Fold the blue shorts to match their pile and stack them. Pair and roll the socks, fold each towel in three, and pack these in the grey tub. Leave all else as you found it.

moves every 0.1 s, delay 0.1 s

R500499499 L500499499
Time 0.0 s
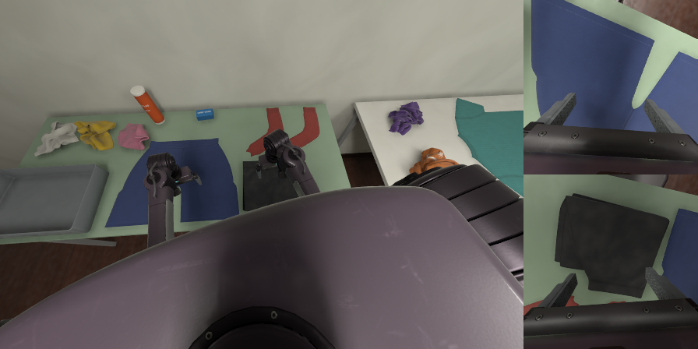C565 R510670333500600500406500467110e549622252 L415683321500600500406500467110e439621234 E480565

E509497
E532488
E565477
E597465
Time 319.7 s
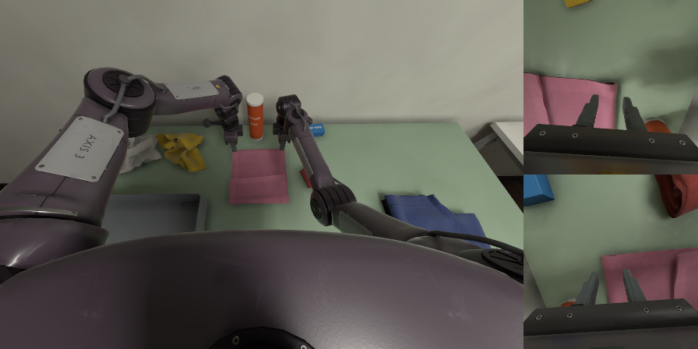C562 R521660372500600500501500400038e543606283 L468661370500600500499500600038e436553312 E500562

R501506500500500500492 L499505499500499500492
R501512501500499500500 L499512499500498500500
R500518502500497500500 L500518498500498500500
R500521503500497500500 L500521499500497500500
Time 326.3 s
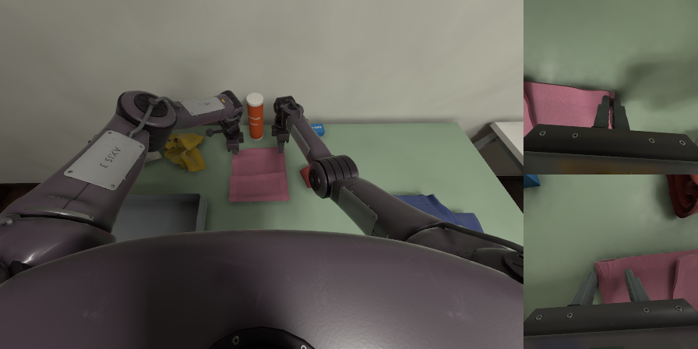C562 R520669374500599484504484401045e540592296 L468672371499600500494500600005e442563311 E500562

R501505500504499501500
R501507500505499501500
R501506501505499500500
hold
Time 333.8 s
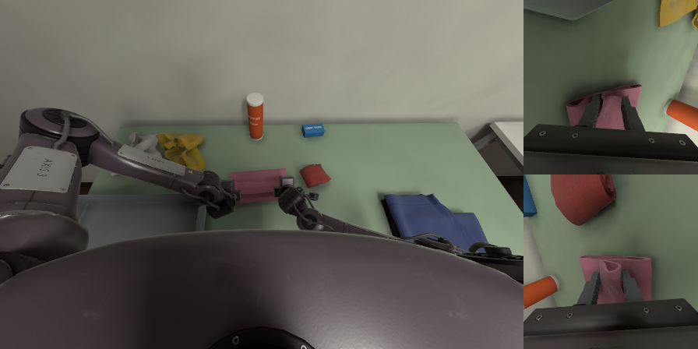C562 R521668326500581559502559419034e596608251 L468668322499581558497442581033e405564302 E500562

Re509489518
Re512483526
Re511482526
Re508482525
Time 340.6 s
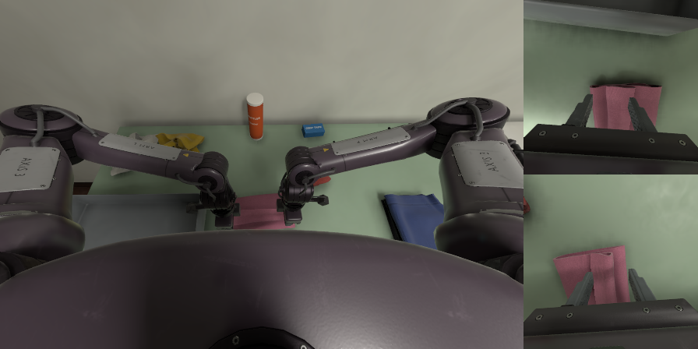C562 R521657291500600498504498400056e588559304 L470656287500600498496502600056e403560302 E500562

L501498499501500500500
L500500499
hold
R500500499499500500460 L500499500500500500460
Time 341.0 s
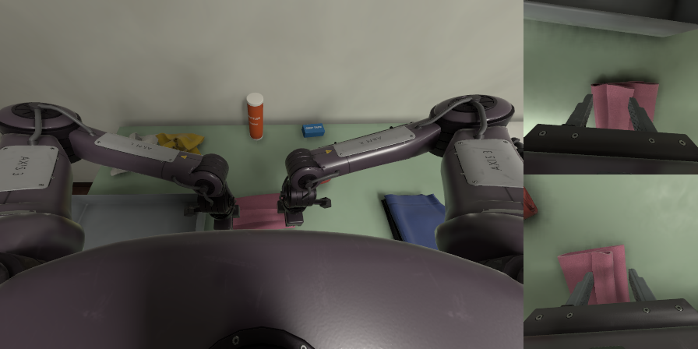C562 R521655291500600501504501400056e588559304 L470655287500600500496500600056e403560301 E500562

R498500505499499500460e498496502 L502500506500499500460e503495502
R497501512499499500460 L504501513499498500460
R496502518498499500500 L506502519497497500500
R495504520496499500500 L507504523497497501460
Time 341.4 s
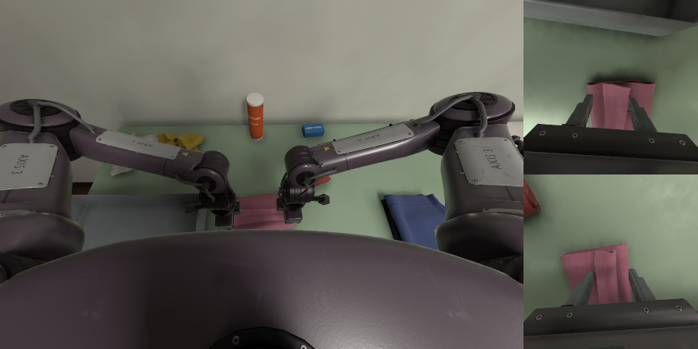C562 R521656295500600499505499400055e587558305 L471656291500600499494501600042e404559303 E500562

R495506520496499500460 L506505523497498501465
R496508518497499500467 L505507520497498500500
R497512515496499500500 L504511518496499500500
R497515512496500501500 L502516515496500500500
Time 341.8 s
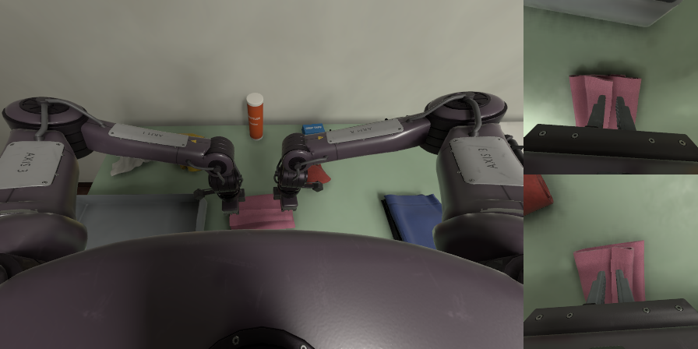C562 R519659303501600493506493400014e584559306 L474659301500600493490507599016e408560304 E500562

R498520508 L501520509
R500522503499500500500 L501522503499500500500
R500518500 L500519500
R500513499 L500513499
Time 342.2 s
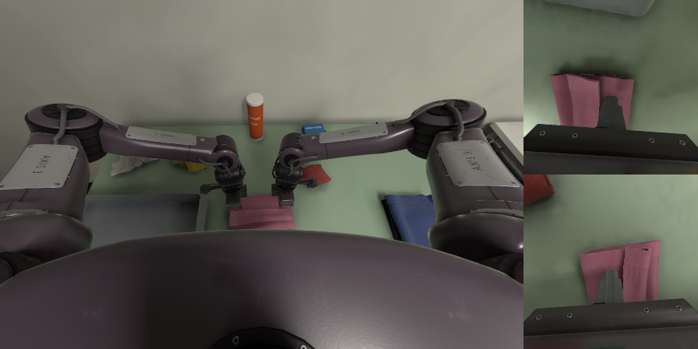C562 R518668306500599489506489401000e582564305 L474668304499599489491510599000e411565304 E500562

R500507499 L500506499
hold
L500500499
hold
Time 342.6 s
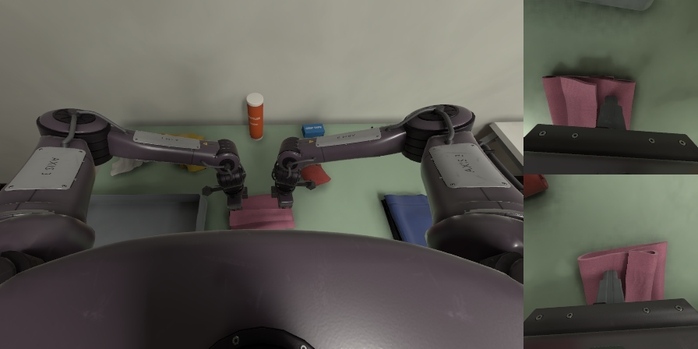C562 R518671307500599489506489401000e581565306 L474671304499599490491510599000e411566304 E500562

hold
hold
L500500499
hold
L500501499
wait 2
R500499499
hold
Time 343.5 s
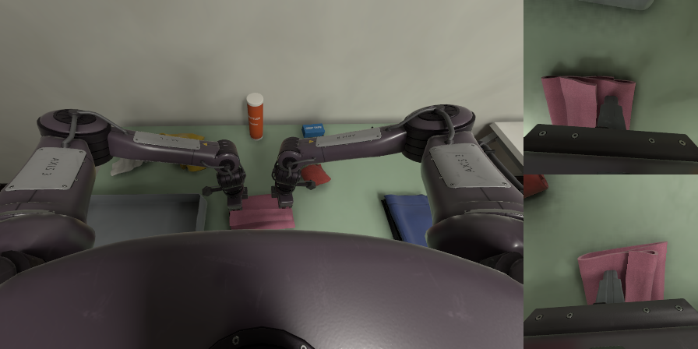C562 R518671307500599489506489401000e581565306 L474671304499599490491510599000e411566304 E500562

R500500499
hold
R500500499500500500540 L500500499500500500540
R500500499500500500540 L500500499500500500540
R500500499500500500540 L500500499500499500540
R500500499500500500540 L500500499500499500540
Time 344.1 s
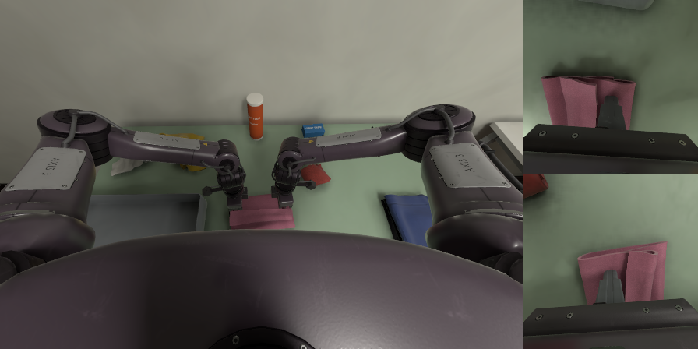C562 R518671307500599489506489401000e581565306 L474671304500599490490510599000e411566304 E500562

R500500499500500500540 L500500499500500500540
R500500499500500500540 L500500499500500500540
R500500499500500500540 L500500499500500500540
R501500500500500500540 L500500499500500500540
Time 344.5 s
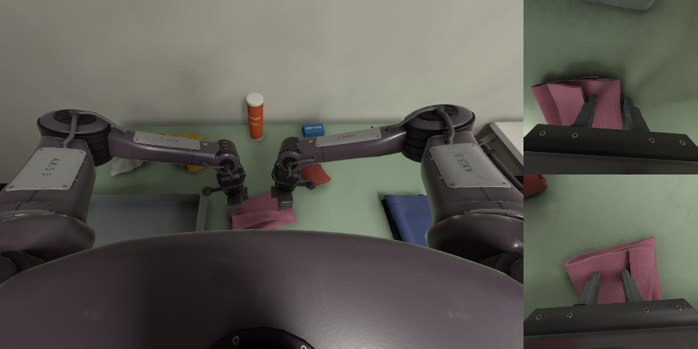C562 R518671306500599489507489401048e581565306 L475671304500599489490510599056e411566304 E500562

R501500500500500500540 L500500499500500500540
R501501500500500500538 L500499499500500500529
hold
hold
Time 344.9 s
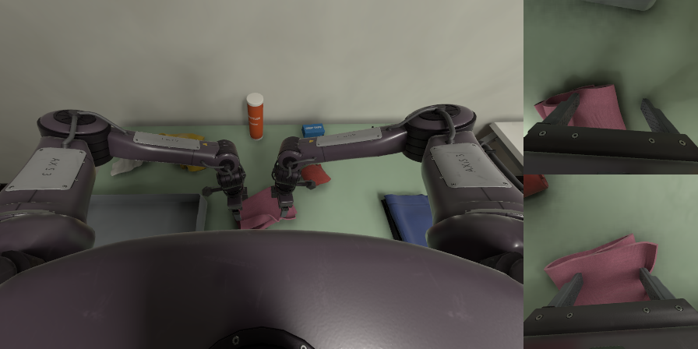C562 R518670307500599489507489401099e582565306 L474671304500599489490511599100e411566304 E500562

L500500500
R501501500 L500501500
hold
L500501499
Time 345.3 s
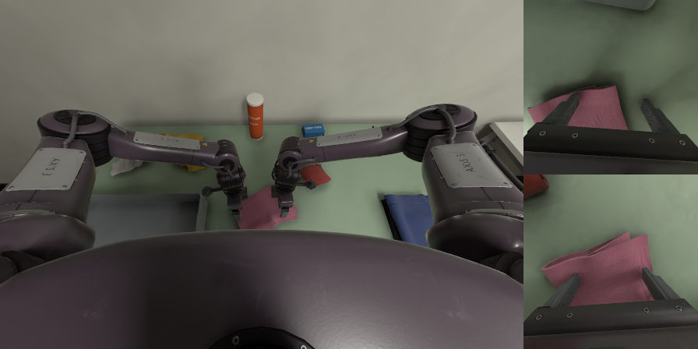C562 R518670307500599489507490401100e582565306 L474671304500599489490511599100e411566304 E500562

L500502499
L500502499
L500501499
L500501499
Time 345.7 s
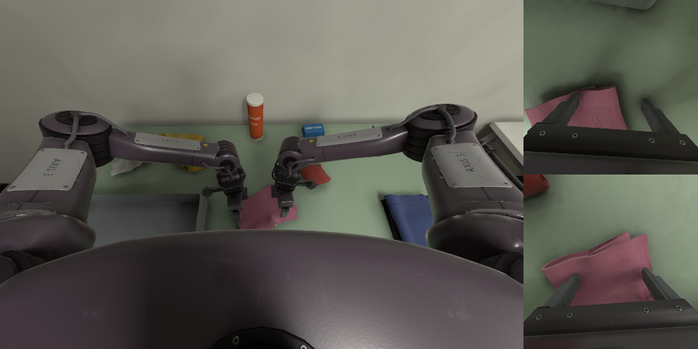C562 R518670307500599489507489401100e582565306 L474672304500599489490511599100e411567304 E500562

L500501499
R501502499 L500501499
L500502499
hold
hold
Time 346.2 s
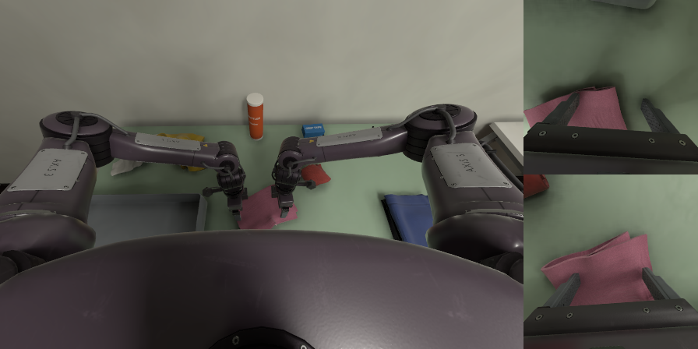C562 R518670307500599490507490401100e582565306 L474673305500599490490510599100e411567304 E500562

R501500500 L500499499
R501494499e498494501 L500494499e501493500
R501485499e498485500 L500485499e501485500
R500477499e498479500 L501477499e501478500
R500473498e499476501 L500473498e500475501
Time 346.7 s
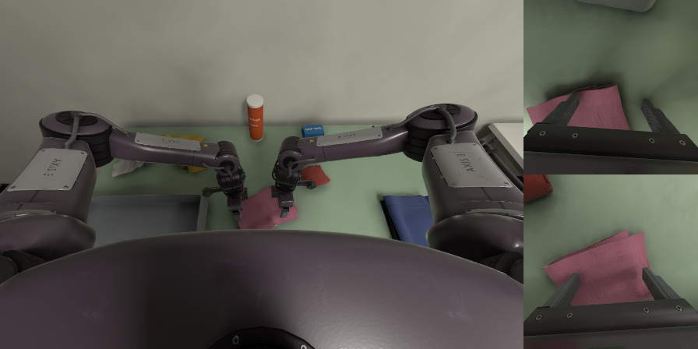C562 R518670306500599489507489401100e582564305 L474673304500599489490511599100e411566303 E500562

R500475498e500478501 L500474499e500477501
R500480499e499481500 L500479499e500481500
R500480500e498481500 L501480499e501481500
R500479500e498479500 L500480499e501480500
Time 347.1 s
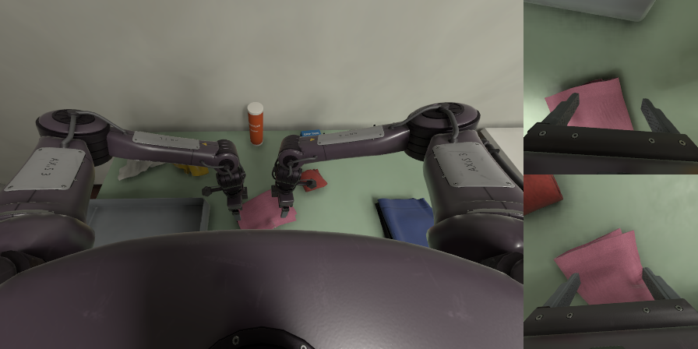C562 R518669306500599489507489401100e582563306 L474671304500599489490511599100e411565304 E500562

R500483499e498481500 L500483499e502481500
R500491498e497488500 L500491499e502487501
hold
L500499499
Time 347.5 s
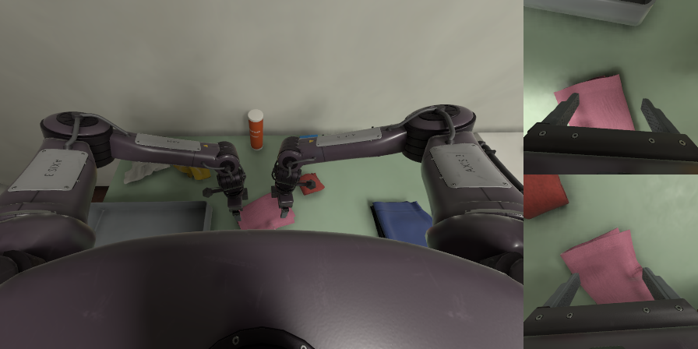C562 R518671306500599489507489401100e581565306 L474673304500599489490511599100e411567304 E500562

hold
hold
R501499498501500500460 L500499498501500500460
R503500495501497500460 L503500491501498500460
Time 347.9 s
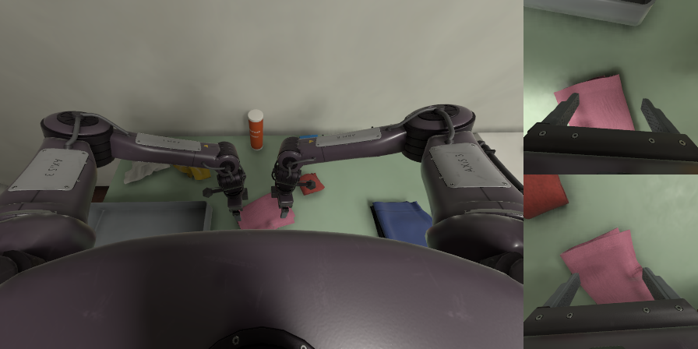C562 R518671306500599489507489401100e581565305 L474673304500599489490510599100e411567304 E500562

R505503491502494500460 L507502483501494500460
R508505488503491500500 L511504475503491500500
R510507484503488501460 L514505468504489501460
R510507484504487501460 L515505465503489501460
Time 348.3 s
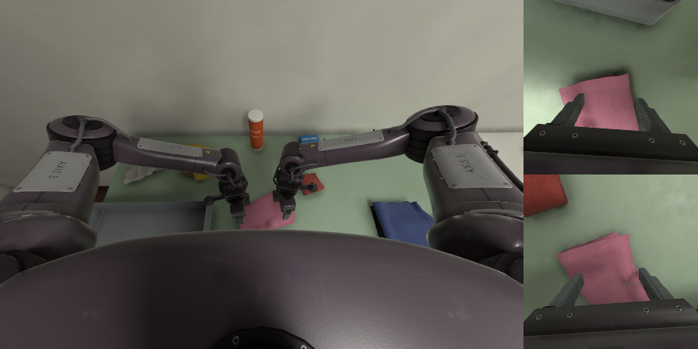C562 R521673302501600492517492402075e584565304 L478674296500600493480507598069e413572303 E500562

R511508484504487501469 L515505466503489500500
R511507484504487501500 L515505467504488500500
R510507484503488500500 L514505467504488501500e519516500
R508506487503491500500 L511504473502491501500
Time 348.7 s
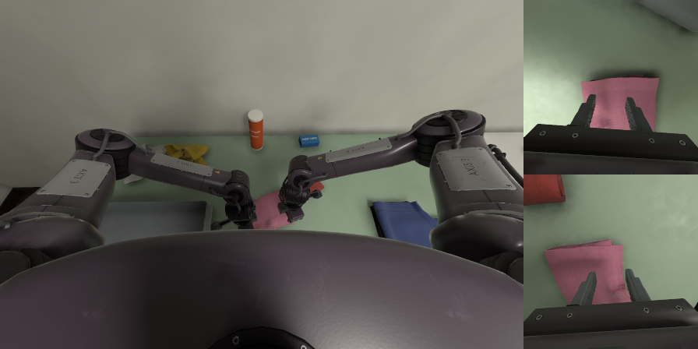C562 R525676296501600498537498407036e587566303 L484677281501600498463502593036e420580302 E500562

R505504491502493500500 L507502482501494500500
R502501495 L503501491
R500500498500499500500
hold
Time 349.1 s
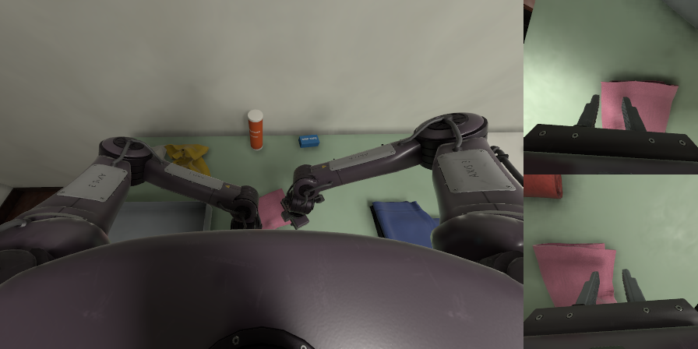C562 R527678293500600500544500410036e588567302 L487678275500600500456500590036e422583302 E500562

hold
R501500499500504500497 L501500499501504500500
R501500499500509500500 L501500498501509500500
R500501499500513500500 L501501497500514500500
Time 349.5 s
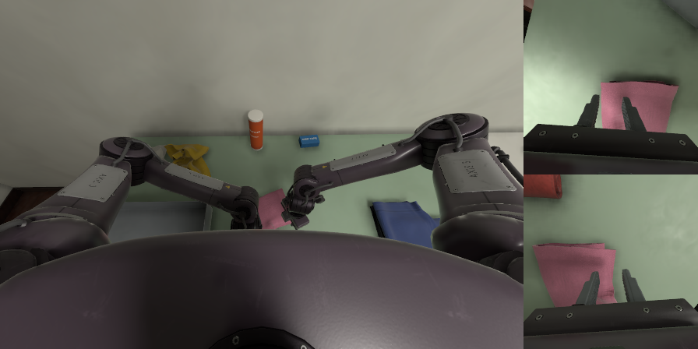C562 R527678293500600500541500409036e589567301 L487678275500600501460500592036e423583302 E500562

R500501500500516500500 L501501497500517500500
R500502500500517500500e503503498 L500502497500518500500
R501502500500517500500 L500502497500518500500
R501502500501516500500 L501502497500518500500
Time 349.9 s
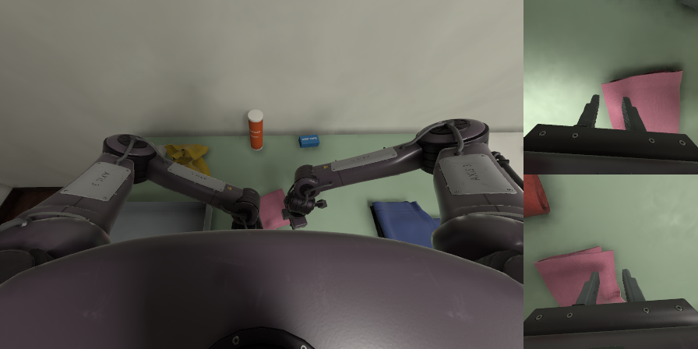C562 R528679293500600500518500402036e590569300 L487679274500600500484500599036e425581303 E500562

R500502499501516500500 L501502497500517500500
R500502499500516501500 L501502497500516500500e508495504
R501503499500516501500 L500503497500516500500
R501503500500516500500 L501503497500516500500
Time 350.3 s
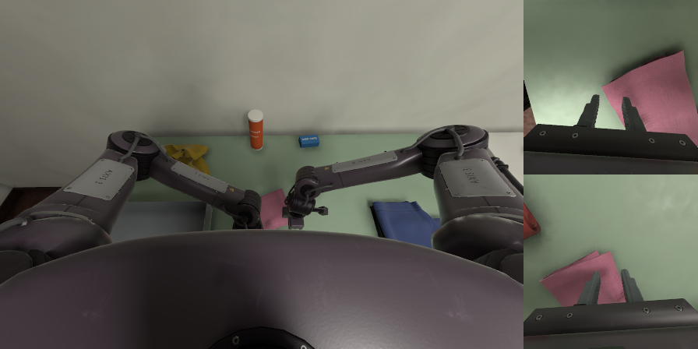C562 R528680293500600500493500400033e592572298 L488680273500600500510500599036e428580305 E500562

R500502499500516500500 L500502498500515500500
R501502500500516500500e500503498 L500502498500515500500
R501503500500515500500 L501503498501514500500
R500503499500515500500 L501504498501514500500
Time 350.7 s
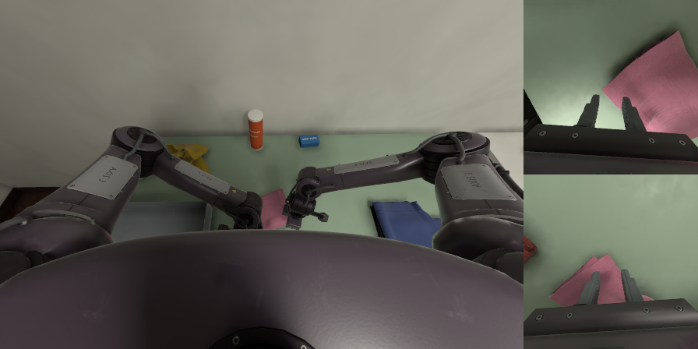C562 R529681294500600500469500405033e593574297 L489681272500600500533500594036e431579306 E500562

R500503499500515500500 L500503498500513500500
R501503499500515500500 L500503498500513500500
R501504499500515500500 L500503498500513500500
R501504500500515500500 L500504498500512500500e508495503
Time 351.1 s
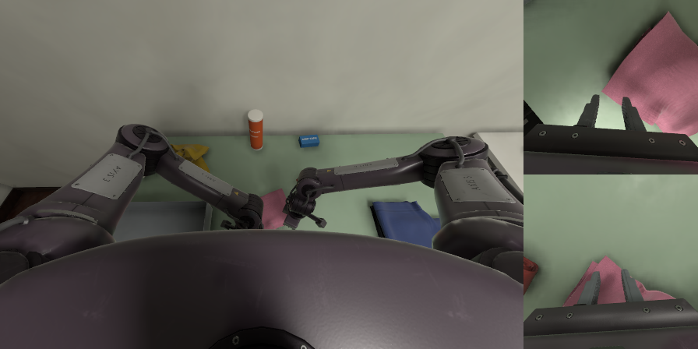C562 R529683293500600500448500415033e594576295 L489683272500600501552500585036e433578306 E500562

R501504499500515500500 L500504498500512500500
R501504499500516500500 L500504498500512500500
R501504499500516500500e500504498 L501504498500511500500e499504498
R501504499500516500500 L500505498500511500500e495508496
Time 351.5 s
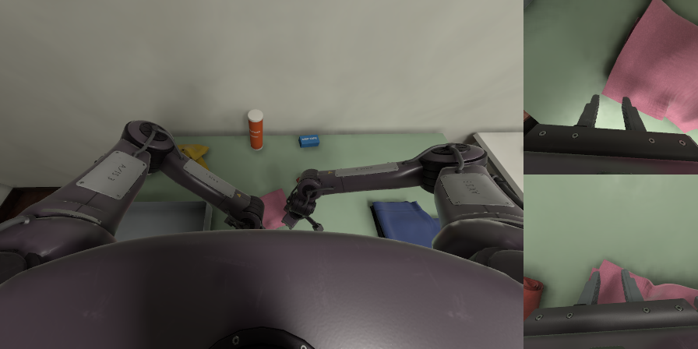C562 R529685293500600500429500430033e595579293 L489685272500600500567500574036e435578307 E500562

R500504500500516500500 L499505498500511500500e497506497
R500505500500516500500 L500505499500511500500e501502499
R500505499500516500500 L500505499500511500500e499504498
R501505499500517500500 L500505499500511500500e496507496
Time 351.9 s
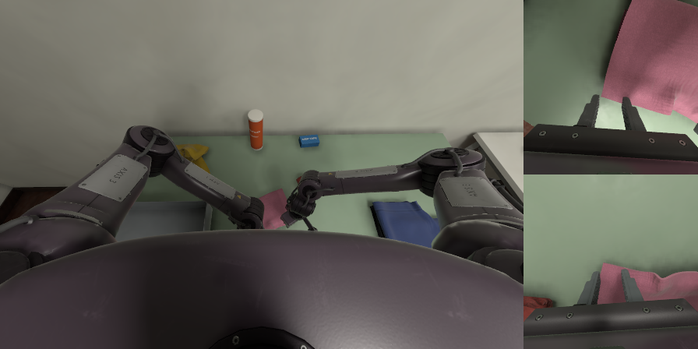C562 R530688294500600500414500449033e595581291 L489688271500600500578500562036e435580306 E500562

R501505499500516500500 L500505498500510500500e498505497
R501504500501513500500 L500504499501508500500
R500503499501509500500 L499503499501506500500
R500501498500504500500
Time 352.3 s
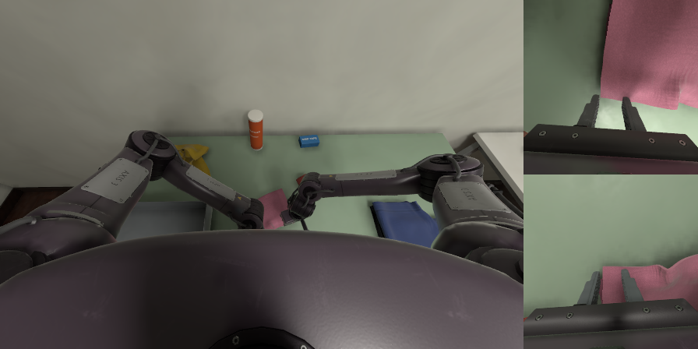C562 R531690294500600500405500470033e596583289 L490690271500600501586500550036e435582305 E500562

hold
hold
hold
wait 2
R498499500
